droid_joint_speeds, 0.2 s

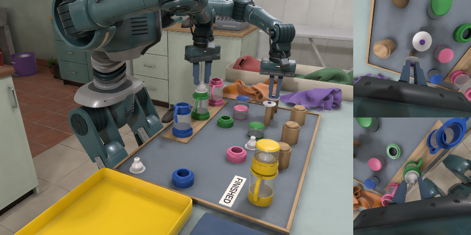R joints 105 2 -105 111 -80 71 -37, 292 59 953, 0 -1 -100, -60 -80 1, 30. L joints 85 36 -95 86 -94 82 -31, 516 178 903, 0 0 -100, -99 -15 0, 11. Torso joints 404. Base. Camera 692 -854 1291, -43 79 -43, 88 48 0

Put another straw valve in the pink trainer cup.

[0.07, 0.03, 0.10, 0.01, 0.10, 0.08, -0.02, 0.73, 0.06, 0.02, 0.03, 0.04, 0.04, 0.07, 0.01, 0.93, 0.001, 0.000, 0.000, 0.00]
